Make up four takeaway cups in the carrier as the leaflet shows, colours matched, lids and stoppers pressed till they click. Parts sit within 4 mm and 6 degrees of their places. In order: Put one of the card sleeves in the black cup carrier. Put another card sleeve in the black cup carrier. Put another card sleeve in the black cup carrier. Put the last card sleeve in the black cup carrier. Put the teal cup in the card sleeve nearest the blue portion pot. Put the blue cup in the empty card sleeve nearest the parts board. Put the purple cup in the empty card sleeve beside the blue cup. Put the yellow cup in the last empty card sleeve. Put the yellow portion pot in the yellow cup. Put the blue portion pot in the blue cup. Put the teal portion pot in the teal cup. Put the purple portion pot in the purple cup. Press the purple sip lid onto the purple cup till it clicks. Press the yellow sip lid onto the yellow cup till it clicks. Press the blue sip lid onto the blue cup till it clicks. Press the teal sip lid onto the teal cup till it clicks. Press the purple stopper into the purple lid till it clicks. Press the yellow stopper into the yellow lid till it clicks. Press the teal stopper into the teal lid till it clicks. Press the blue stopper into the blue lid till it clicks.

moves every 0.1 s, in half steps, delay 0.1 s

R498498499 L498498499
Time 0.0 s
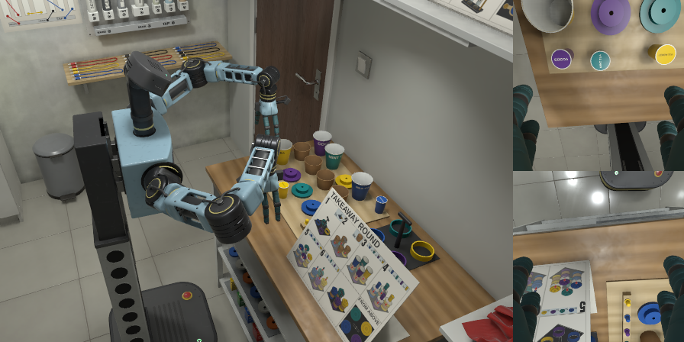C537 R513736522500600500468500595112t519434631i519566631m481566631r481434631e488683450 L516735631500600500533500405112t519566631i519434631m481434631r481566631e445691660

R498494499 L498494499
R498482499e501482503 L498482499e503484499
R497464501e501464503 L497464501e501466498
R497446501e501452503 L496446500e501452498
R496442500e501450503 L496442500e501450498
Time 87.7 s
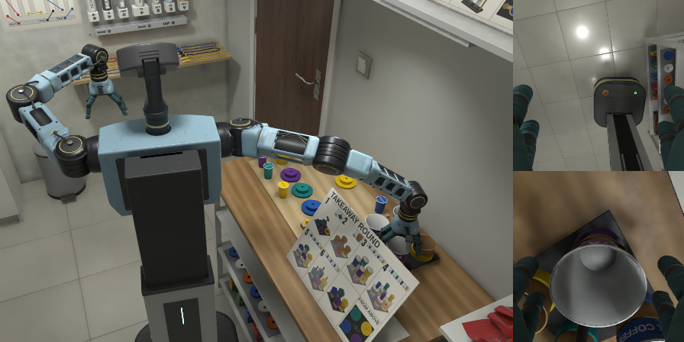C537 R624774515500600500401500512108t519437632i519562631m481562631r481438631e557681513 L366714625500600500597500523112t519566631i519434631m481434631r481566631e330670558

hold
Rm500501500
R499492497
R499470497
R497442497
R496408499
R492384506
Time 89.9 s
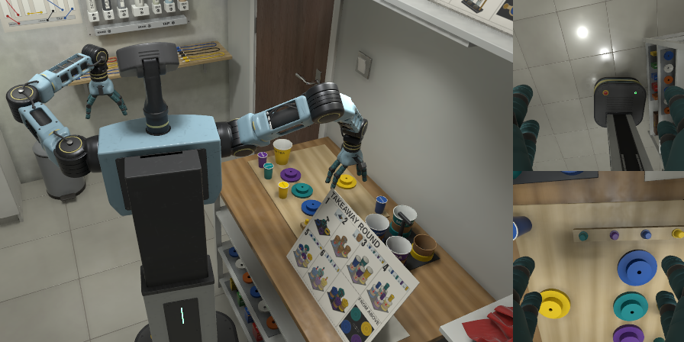C537 R586751578501600499407500462112t519436632i519564631m481564631r481436631e551648527 L366714625500600500597500523112t519566631i519434631m481434631r481566631e330670558

R425510618502466501500
R425510618502466501500
R425510618502468501500e523546561
R424510615502468501500
R425510616502468501500
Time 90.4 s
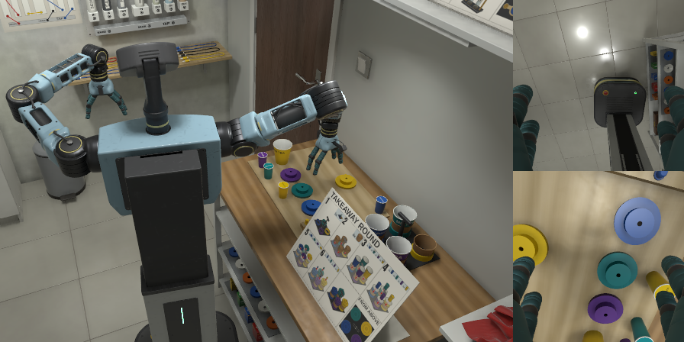C537 R570754604501600499420500440112t519436632i519564631m481564631r481436631e555653541 L366714625500600500597500523112t519566631i519434631m481434631r481566631e330670558

R425510616502468501500
R425508618502468501500
R425508618504470501500
R425510616504472499500
R428510615504476499500
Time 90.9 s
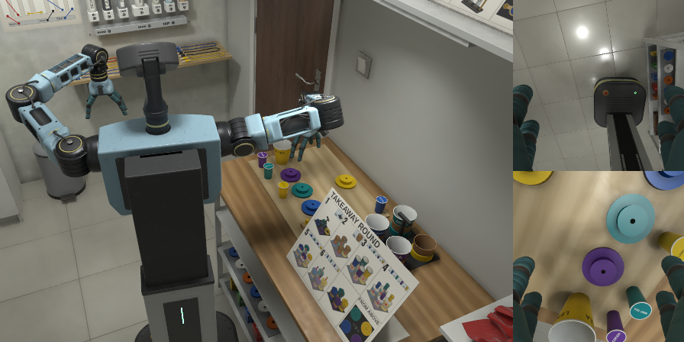C537 R554756629500600499436499423112t519436632i519564631m481564631r481436631e559673556 L366714625500600500597500523112t519566631i519434631m481434631r481566631e330670557

R428512615503478499500e442674594
R427516612503480499500e419634605
R426522608501480498500
R438528586501484496500
R455532561501488496500
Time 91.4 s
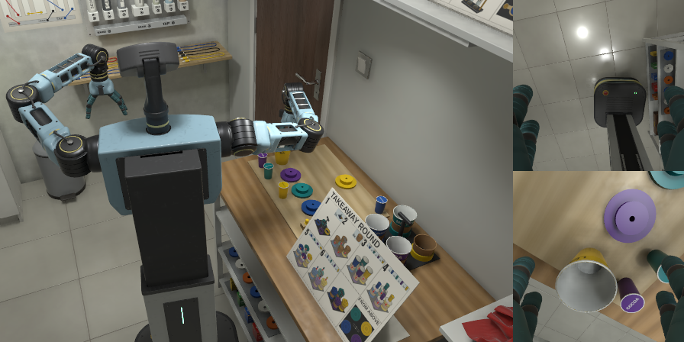C537 R539760654499600499449498414112t519436632i519564631m481564631r481436631e548705575 L366714625500600500597500523112t519566631i519434631m481434631r481566631e330670557

R476524532503492497500
hold
hold
hold
hold
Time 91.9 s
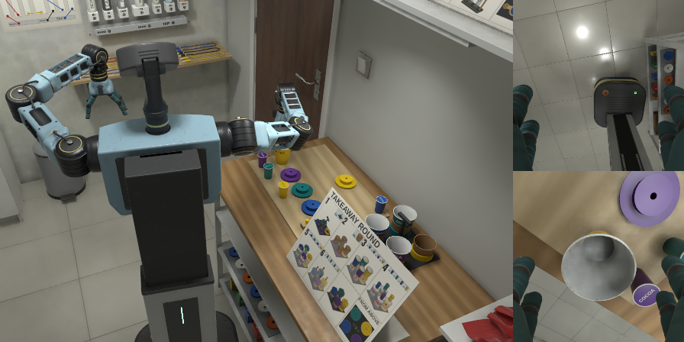C537 R535764660500600500453500412112t519436632i519564631m481564631r481436631e539709583 L366714624500600500597500523112t519566631i519434631m481434631r481566631e330670557

R499522497t500505500i500494500m500494500r500505500
R499542497t500511500i500488500m500488500r500512500
R499552497t500511500i500489500m500489500
R499540497t500510499i500489499m500489499r500511499
R499524497t500510499i500489499m500489499r500510499
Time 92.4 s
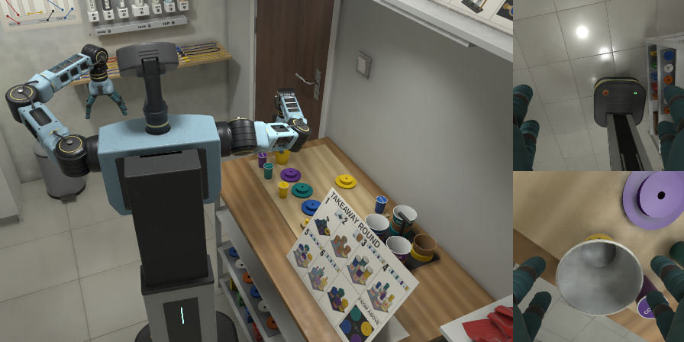C537 R535771660500600499453500412090t519447632i519553631m481554631r481447632e538711583 L366714625500600500597500523112t519566631i519434631m481434631r481566631e330670557

R499510496t500510500i500489500m500489500r500511500
Rt500512500i500488500m500488500r500512500
Rt500501500i500497500m500497500r500502500
Rt500501500i500498500m500498500r500502500
R499492497
R499472496
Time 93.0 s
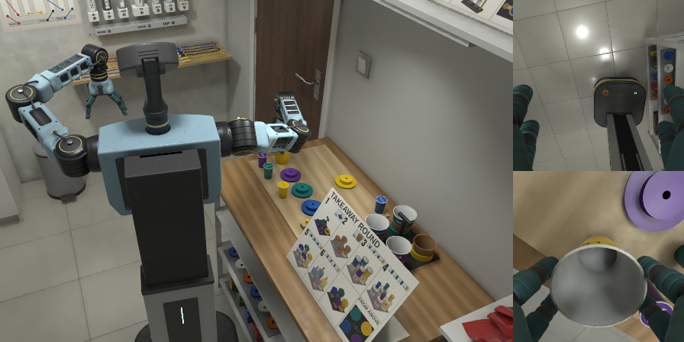C537 R535773660500600500453500412067t519458631i519541631m481542631r481458631e538712583 L366714625500600500597500523112t519566631i519434631m481434631r481566631e330670557

R506446489
R526430469
R551426444
R575440420
R588454406
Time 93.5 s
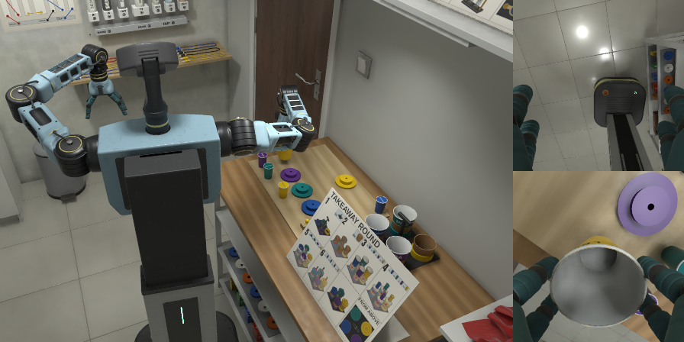C537 R539763656501600500453501412066t519458631i519541631m481541631r481458631e544707579 L366714625500600500597500523112t519566631i519434631m481434631r481566631e330670557

R593464399
R593466399499498502500
R590466400
R590466400
R592464401
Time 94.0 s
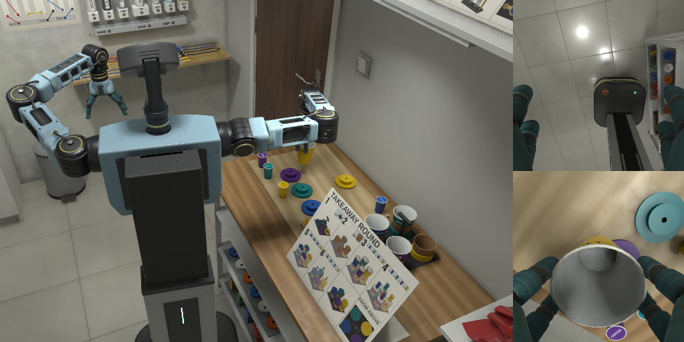C537 R560755634500600501454501411066t519459631i519541631m481541631r481458631e559676558 L366714624500600500597500523112t519566631i519434631m481434631r481566631e330670557

R595466398
R597466398498498499500
R597468398498498499500
R595468400
R593468399
